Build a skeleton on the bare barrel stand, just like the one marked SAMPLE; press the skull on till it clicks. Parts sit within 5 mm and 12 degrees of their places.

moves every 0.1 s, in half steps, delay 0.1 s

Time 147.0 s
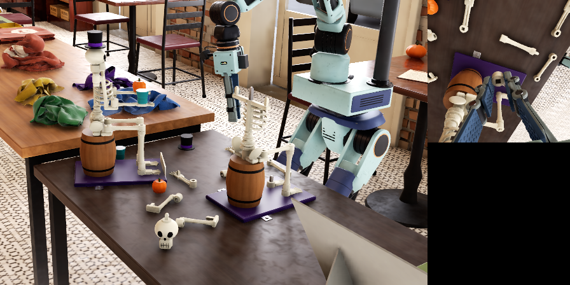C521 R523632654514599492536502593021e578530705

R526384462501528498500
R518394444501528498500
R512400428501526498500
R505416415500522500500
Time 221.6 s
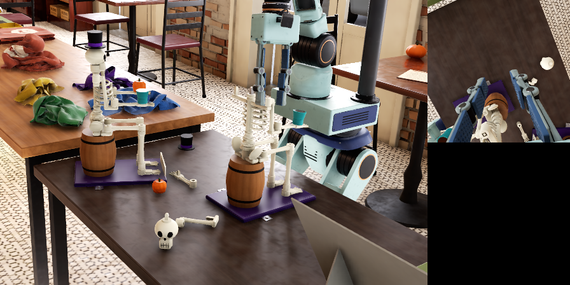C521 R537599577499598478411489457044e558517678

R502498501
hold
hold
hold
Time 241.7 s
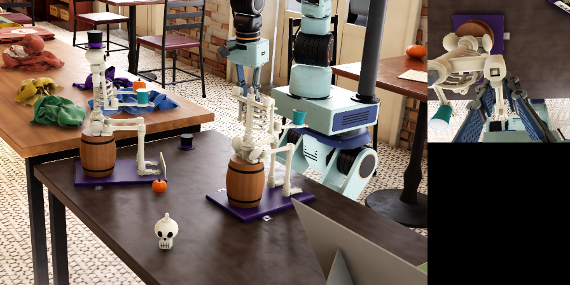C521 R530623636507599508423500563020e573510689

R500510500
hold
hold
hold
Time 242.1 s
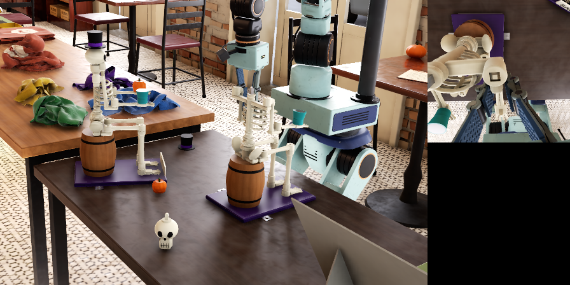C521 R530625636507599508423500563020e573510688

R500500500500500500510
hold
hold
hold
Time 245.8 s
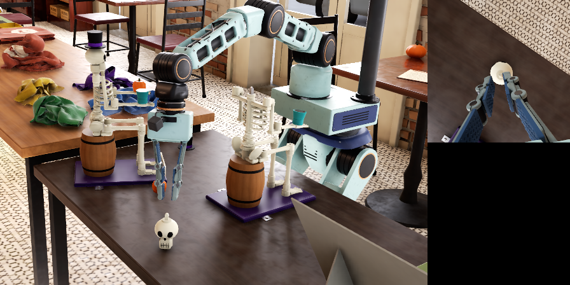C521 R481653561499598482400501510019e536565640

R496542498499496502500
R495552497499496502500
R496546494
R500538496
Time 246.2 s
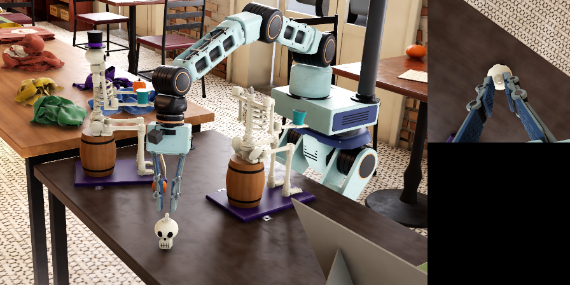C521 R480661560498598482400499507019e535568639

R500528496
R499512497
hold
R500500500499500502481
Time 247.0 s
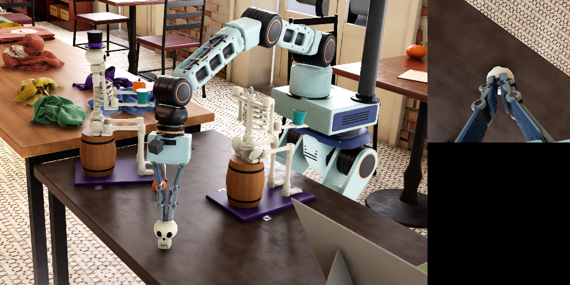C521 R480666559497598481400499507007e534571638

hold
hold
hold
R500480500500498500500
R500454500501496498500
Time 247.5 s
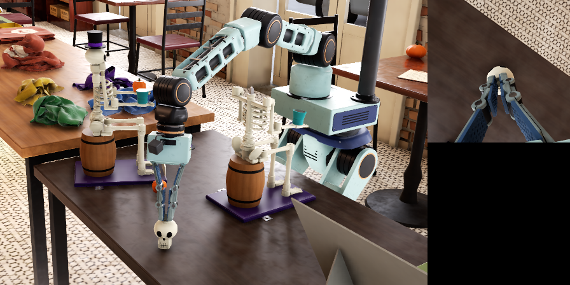C521 R480666559497598481400499507007e534571638

R504420502500484500500
R510402507500468500500
R521392520501452498500
R535390533501442498500e510432530
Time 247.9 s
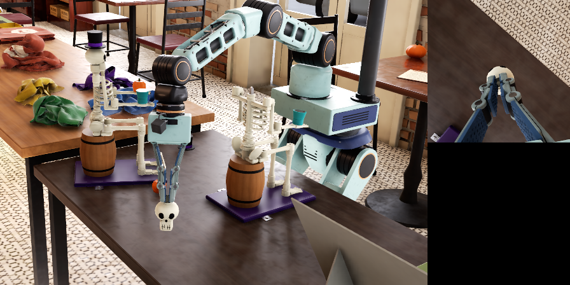C521 R481651560500598481400499495007e535564641

R543394542501436498500e516426535
R551402546501432498500
R549414550501430498500
R551418551501430498500
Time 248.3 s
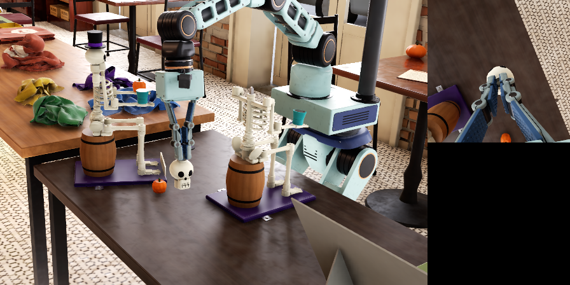C521 R489628568508598483413499450007e538548649

R551422553504428497500
R551428553504428497500
R551432553503430499500
R554430557501428498500
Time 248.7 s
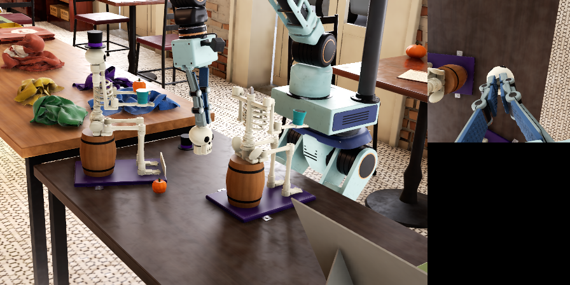C521 R500611580516598491450500413007e541537657

R558430559503430499500
R557432560503430499500
R563428566503430499500
R566428569503432499500
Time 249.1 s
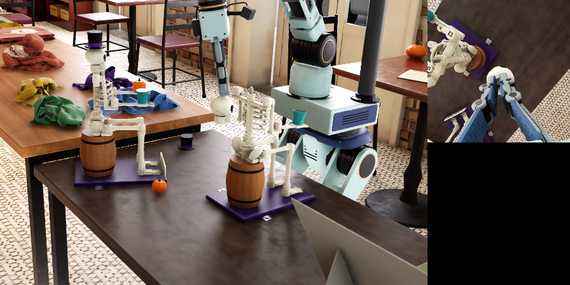C521 R512596592518598500501500400007e547527666

R569432571503436499500
R566440569503446499500
R557456560501460498500
R548472551501472498500
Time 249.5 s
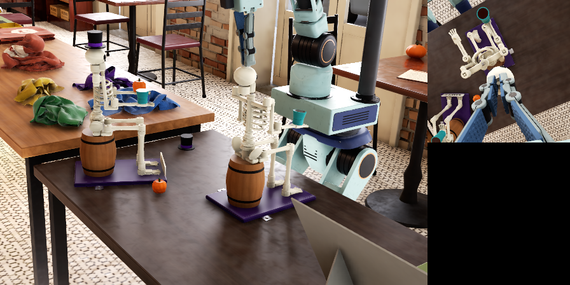C521 R526582607515599509546501411007e558517678

R532496534503484499500
R519512521
R507512508501498498500
hold
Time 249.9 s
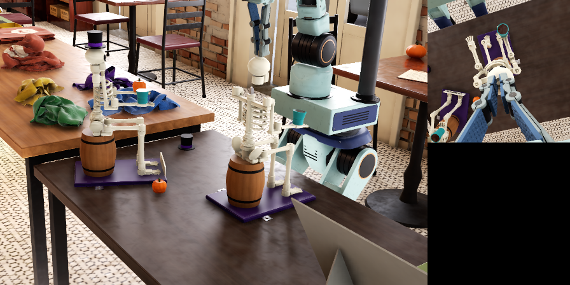C521 R534580615513598512558502418007e564513686

R500500500
hold
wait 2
R497500501
R495500502
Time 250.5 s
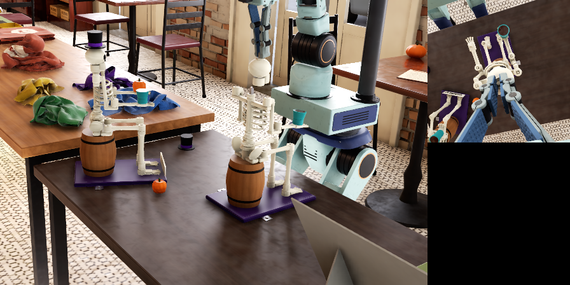C521 R534580616514598512558501418007e564512686

R491500504
R489500503
R489500503
R491500504502502501500
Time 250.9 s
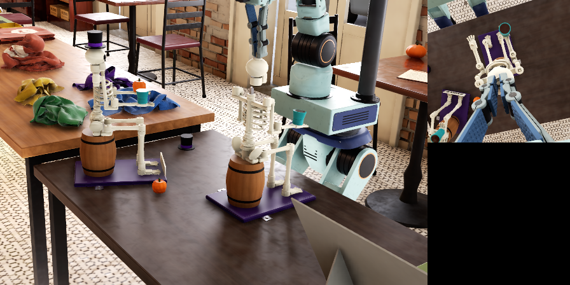C521 R532580616514598511558501418007e564512686

R491502504
R491504504
R494506504
R497508501
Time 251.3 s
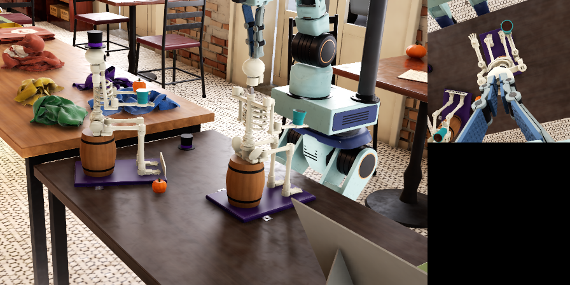C521 R530581617514598512557502418007e563513686

R500508500
R500506500
R500506500
R500506500
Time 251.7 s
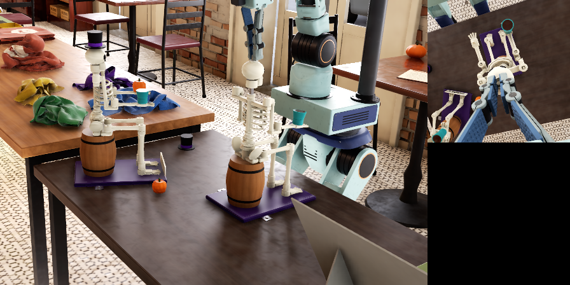C521 R530582617514598512557502418007e563513686

R500508500
R500508500
R500510500
R500512500
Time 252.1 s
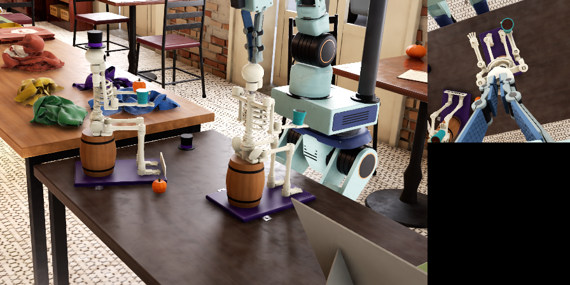C521 R530584617514598512557502418007e563513686

R500512500
R500510500
R500508500
hold
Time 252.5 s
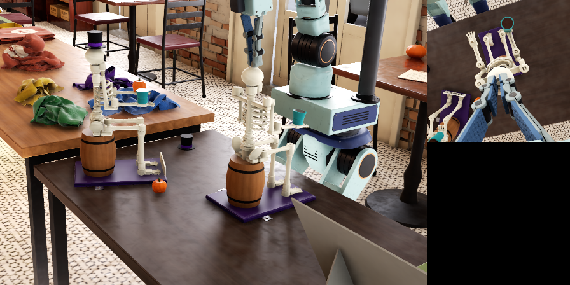C521 R530586617514598512557502418007e563513686

hold
R500506500
R500508500
R500512500
R500512500
R501512498
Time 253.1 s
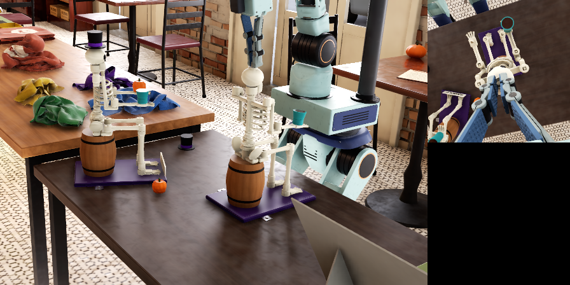C521 R530587617514598512557502418007e563513686

hold
R501508498
R500504500
R500500500
R501494498
hold
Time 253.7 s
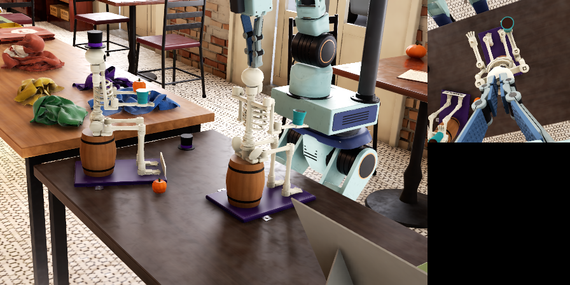C521 R530587617514598512557502418007e563513686

hold
hold
R500500500
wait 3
R500500500500500500510
R500500500500500500509
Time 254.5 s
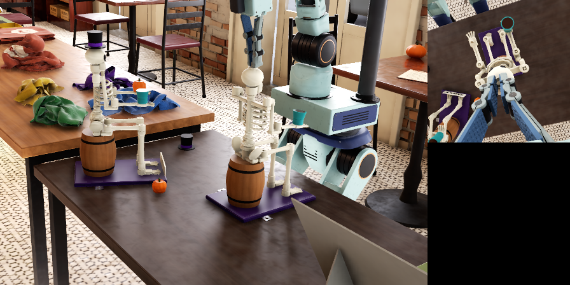C521 R530587617514598512557502418007e563513686

hold
hold
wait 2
R499474497
R496448495
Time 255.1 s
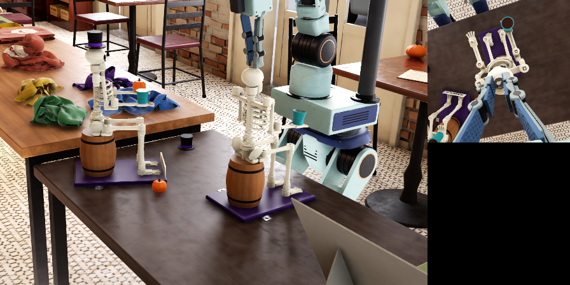C521 R530587617514598512557502418016e563513686

R492438494
R490446493
R494468495
hold
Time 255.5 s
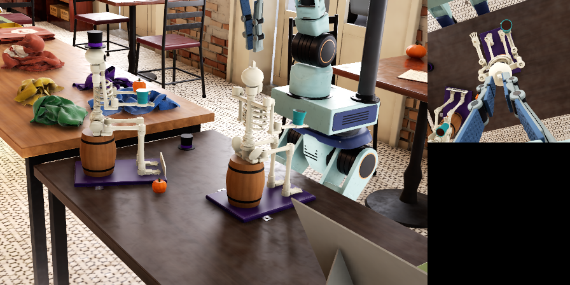C521 R529575616514598512557502418016e562513684

R500498500
R500500500
B499500500
B491497500
B478493499
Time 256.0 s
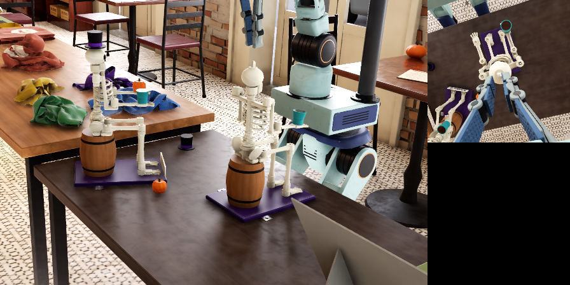C521 R529574616514598512557502418016e561514684

B463489498
B453486498
B449484498
B453485498
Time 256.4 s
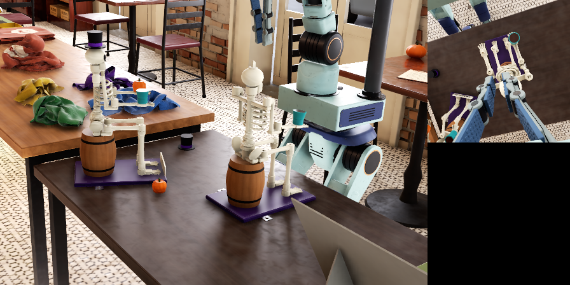C521 R537574628514598512557502418016e570514696

B461488498
B474492499
hold
hold
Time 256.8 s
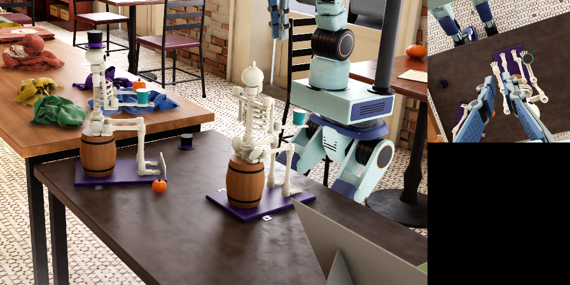C521 R548573643514598512556502417016e581514710

hold
hold
hold
hold
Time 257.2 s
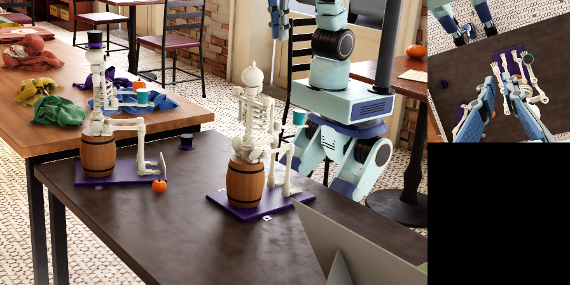C521 R547574642514598512556502417016e581514710

R498498499500500500507
R485490499
R467484499500502500528
R438496498499506502500
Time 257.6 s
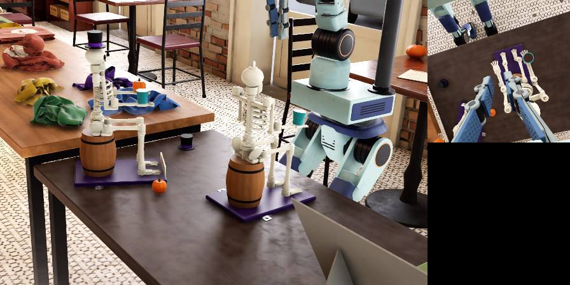C521 R545572642514598512556502417027e580514710

R419518497499506502524
R411546495498508504500
R410568492496512503500
R418578489495512504500
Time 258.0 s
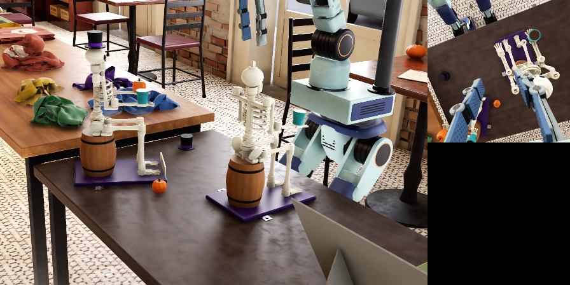C521 R528578641513599510551502414057e572518705

R421586489497512505500
R428592488496514507500
R428596488496516507500
R432598488496516507500
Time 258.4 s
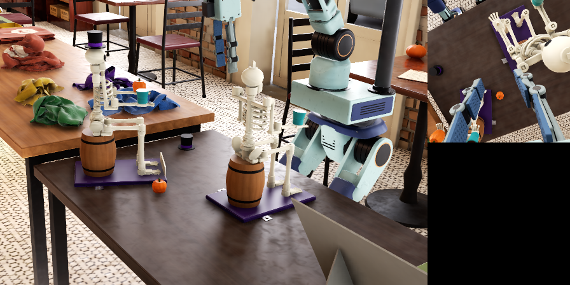C521 R511597639511599507542501409057e562525701

R436598485496514507500
R437598488496514507500
R437600488496516507500
R438600489496516507500
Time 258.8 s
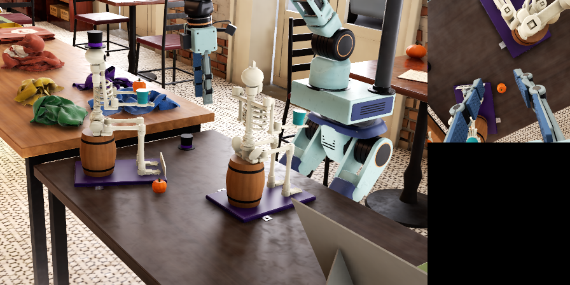C521 R497619636508600504532501405057e553534696

R441600488496516507500
R440604490496514507500
R442604491496512507500
R444602491496512507500
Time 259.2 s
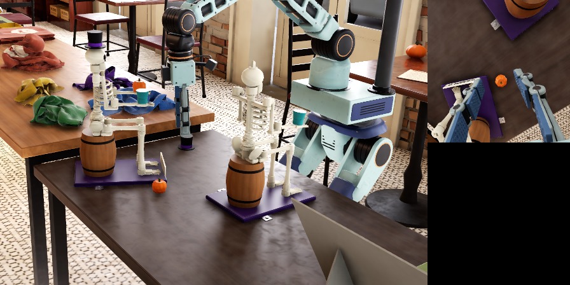C521 R484641634505600502521501402057e544546692

R446602492496512507500
R451600495497510505500
R460588500498508504500
R471570503e488548487
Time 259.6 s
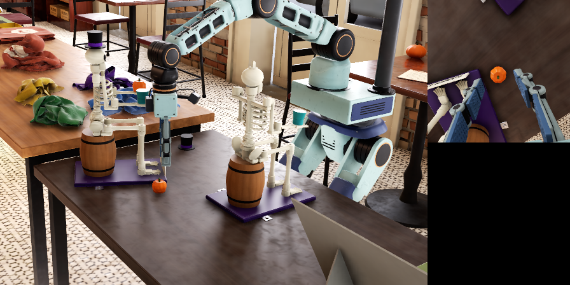C521 R473662633502600500514500401057e536562688

R484548505498502504500e495524493
R492524503
hold
hold
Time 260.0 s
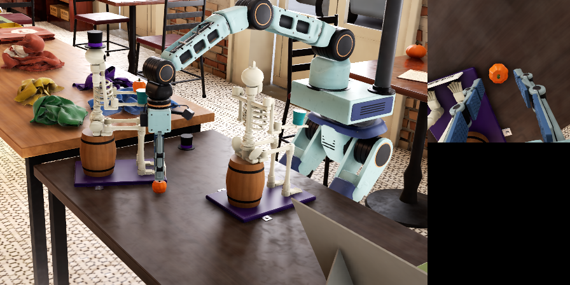C521 R470671634500600500512499401057e533570686

hold
hold
R503516499
R504532500
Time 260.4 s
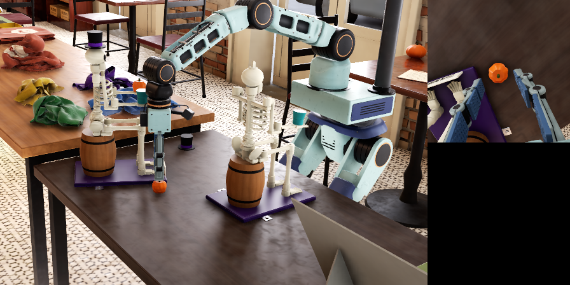C521 R470671634500600499512499401057e533569686

R504542502
R502538501
R500530500
R500518500
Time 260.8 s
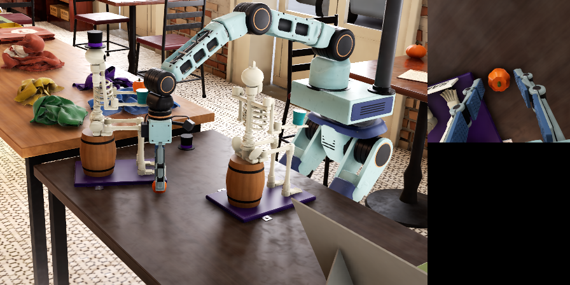C521 R470680634500600500512500401057e532573685

R500510500
hold
hold
R500500500502500501476
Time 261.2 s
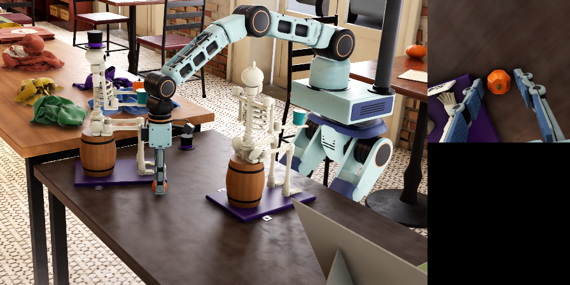C521 R470681634500600499512499401057e532575685

hold
R501500498500500500500
hold
R500500500
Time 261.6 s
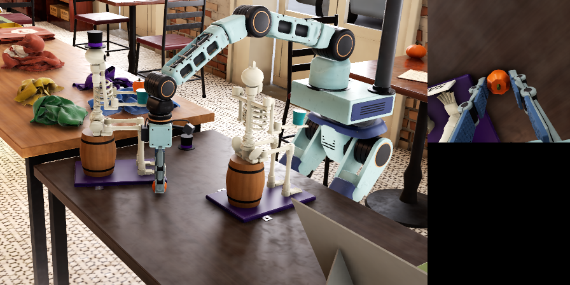C521 R470681634500600500512500401039e532575685

hold
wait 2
R501482494
R505458487
R508432480
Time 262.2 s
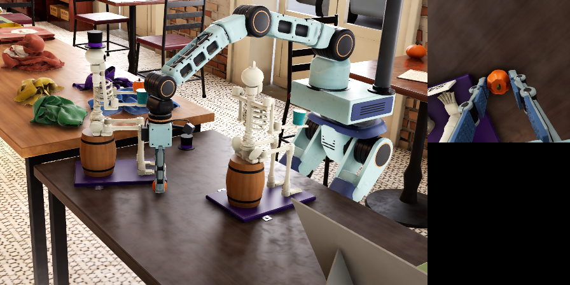C521 R470680634500600500512500401038e532574685

R514414478
R518400473500502500500
R525394473500504500500
R532390478500506500500
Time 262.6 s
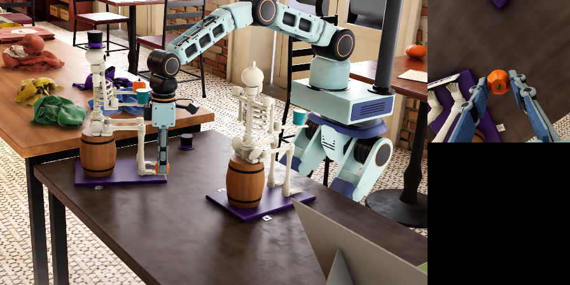C521 R473662629499600500511500401038e536565684

R539392491498508499500
R544402525498510499500
R544418559500512500500
R548434583498516499500
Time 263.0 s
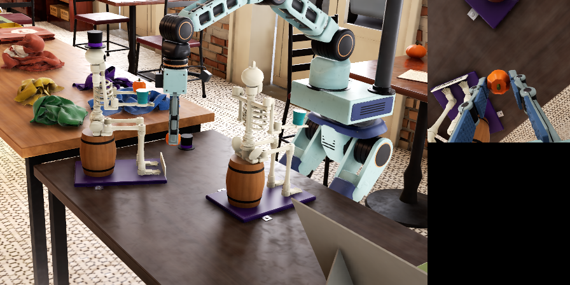C521 R481640628498600498506499400038e544549688

R557448590498520499500
R571456581500524500500e575412556
R584458563500526500500e584424547
R597458538500528500500
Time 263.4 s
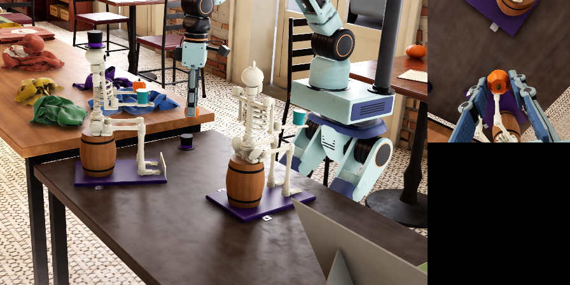C521 R494627646497600497491496400038e558527702

R607458519499530502500
R608460499499530502500
R608464486499532502500
R608468479500532500500
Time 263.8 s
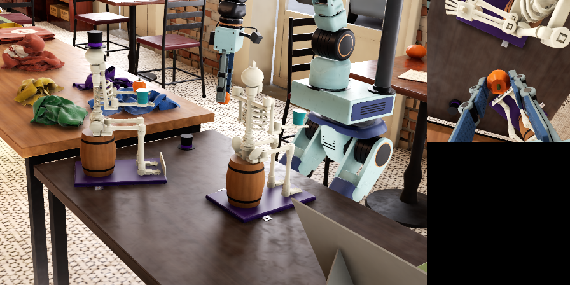C521 R516618651494600495470494405038e577515711

R600476475500528500500
R587490475500522500500
R570502477499516502500
R545514483
